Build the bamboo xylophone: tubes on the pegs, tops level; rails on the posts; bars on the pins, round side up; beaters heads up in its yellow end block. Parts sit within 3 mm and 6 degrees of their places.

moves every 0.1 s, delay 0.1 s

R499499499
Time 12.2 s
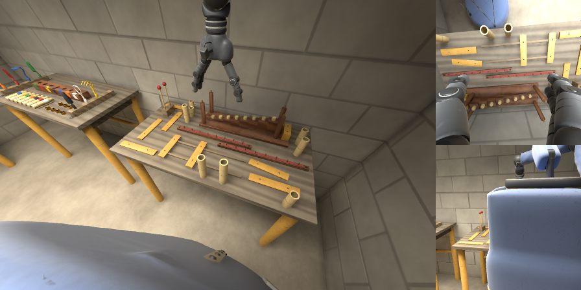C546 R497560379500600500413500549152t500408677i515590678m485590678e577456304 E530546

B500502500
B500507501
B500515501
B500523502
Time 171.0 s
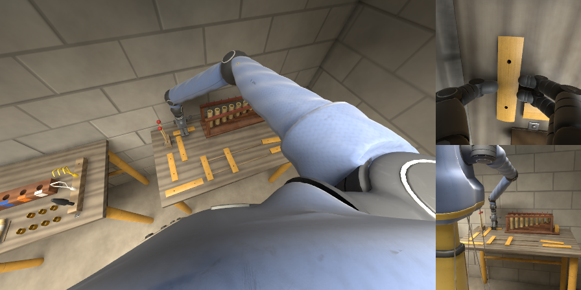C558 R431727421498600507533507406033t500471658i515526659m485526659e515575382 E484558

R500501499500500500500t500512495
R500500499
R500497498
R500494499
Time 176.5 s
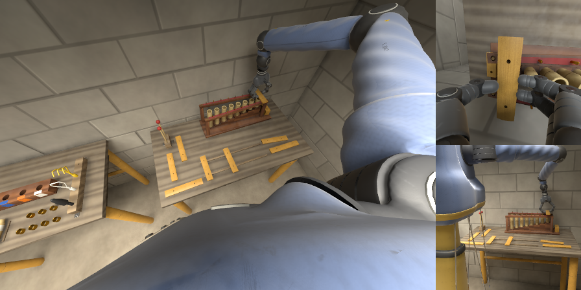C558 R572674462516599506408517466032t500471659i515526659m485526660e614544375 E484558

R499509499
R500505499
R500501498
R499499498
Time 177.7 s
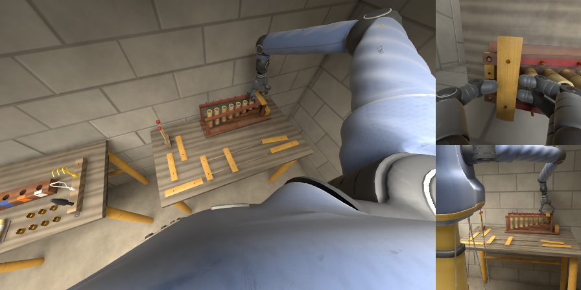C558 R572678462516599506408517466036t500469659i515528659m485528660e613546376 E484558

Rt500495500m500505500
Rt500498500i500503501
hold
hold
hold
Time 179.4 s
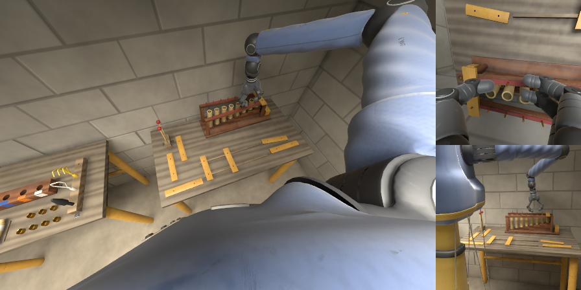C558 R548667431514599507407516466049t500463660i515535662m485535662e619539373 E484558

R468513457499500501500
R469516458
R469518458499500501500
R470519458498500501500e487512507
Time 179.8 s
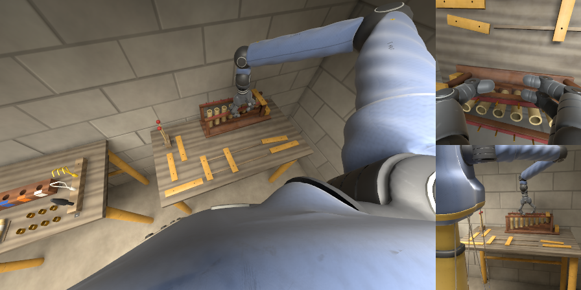C558 R534674413514599506407515466049t500463660i515535662m485535662e615544375 E484558

R470519458
R470519458499500501500
R470520459
R470521460
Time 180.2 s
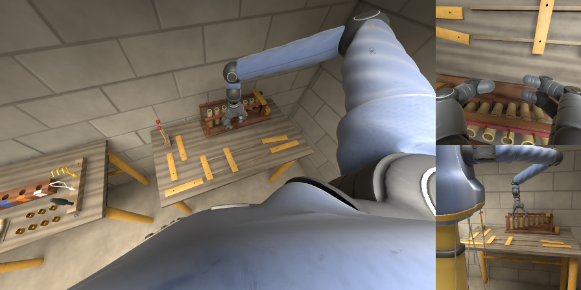C558 R522682396513599505407514466049t500463660i515535662m485535662e606550379 E484558

R469522460500500502500e477520507
R469523461e476520507
R470523461499500501500e473522507
R470525461499500501500e472526506
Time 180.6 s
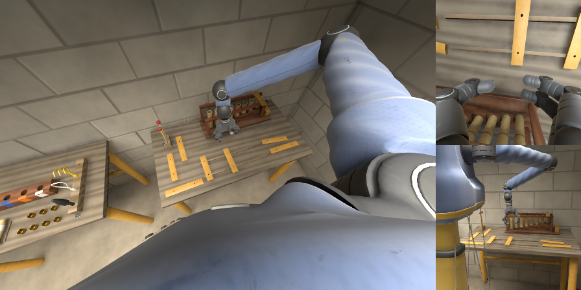C558 R509694379512599504407512466049t500463660i515535662m485535662e594560383 E484558

R469523463e471526505
R469523462e469525505
R468523461500500501500e467525504
R468521462
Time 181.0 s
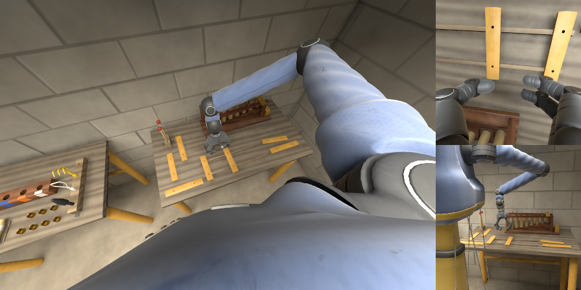C558 R496704363510599504407511466049t500463660i515535662m485535662e579570385 E484558

R469519462499500501500
R471516463
R474511466500500501500
R477508471e473514499
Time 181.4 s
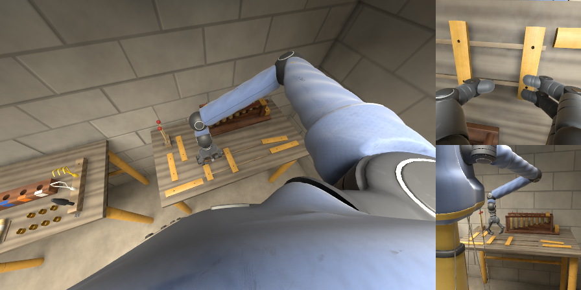C558 R484712348510599504407510466049t500463660i515535662m485535662e564581385 E484558

R484506480
R490505487
R495505493
R498505497
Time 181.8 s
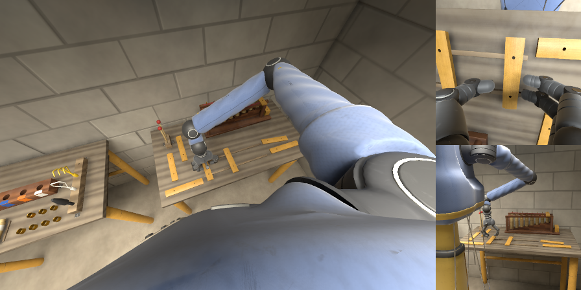C558 R479715342509599504407510466049t500463660i515535662m485535662e557584385 E484558

R500504500
R500502500
hold
hold
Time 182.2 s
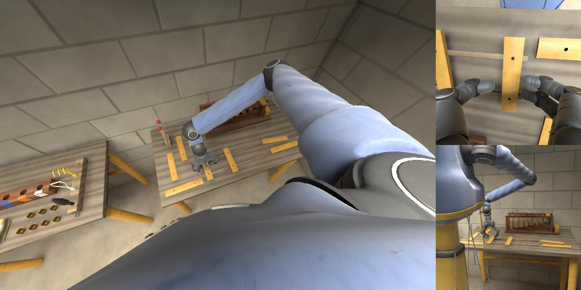C558 R479716342509600504406510466049t500463660i515535662m485535662e557585385 E484558

hold
R498505499t500502499i500499500m500499500
R496512499t500504498i500497499m500497499
R497515499t500502499i500499500m500499500
R499514499t500504499i500497499m500497499
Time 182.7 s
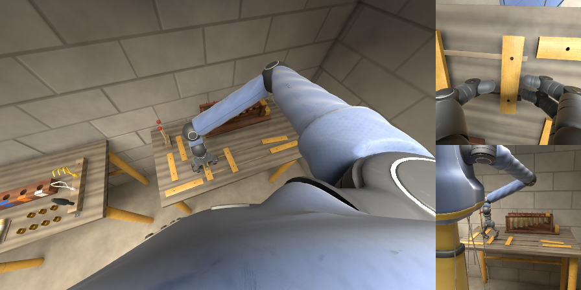C558 R478720342509600503407510466046t500466659i515534661m485534661e556588384 E484558

R500511499t500506498i500495498m500495498
R500507499t500508497i500492497m500493497
R499502499t500497501i500501500m500502500
R499500499t500494502
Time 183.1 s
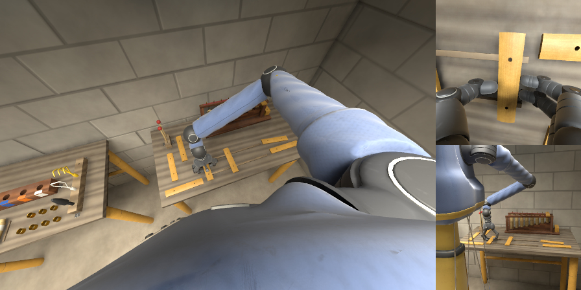C558 R478724342509600503407510466035t500471657i515529659m485529659e556591383 E484558

Rt500493502i500505501m500505501
Rt500497500i500503500m500502500
Rt500503500i500495500m500495500
Ri500495500m500495500
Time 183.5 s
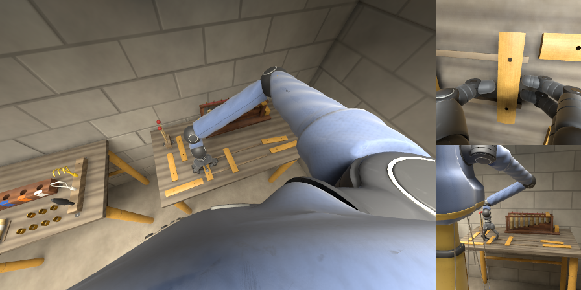C558 R478724342509600503406510466046t500465659i515534660m485534660e556591383 E484558

Ri500495500m500495500
Rt500506500i500495500m500495500
Ri500495500m500495500
Rt500500499i500499500m500499500
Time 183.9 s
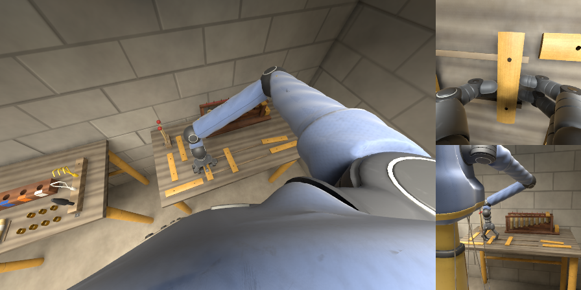C558 R478724342509600504406510466035t500470659i515528661m485528661e556591383 E484558

Rt500503498i500496498m500496498
Rt500508495i500493496m500493496
Rt500512494i500490495m500491495
Rt500512495i500491496m500491496
Rt500512496i500490497m500491497
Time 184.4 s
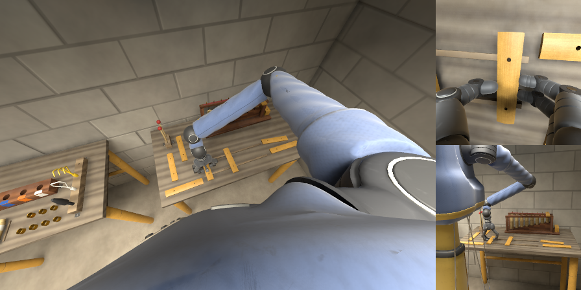C558 R478724343509600504406510466033t500470657i515526659m485526659e556591383 E484558

hold
hold
R499498499
R499495499
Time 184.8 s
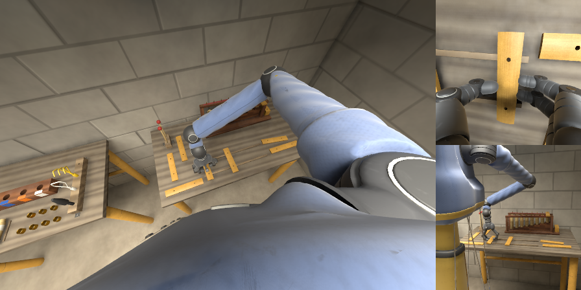C558 R478724343509599504407510466032t500471658i515526659m485526659e556590383 E484558

R500492499e503493502
R500489498e503491503
R500483499e504490503
R502478502e506486504
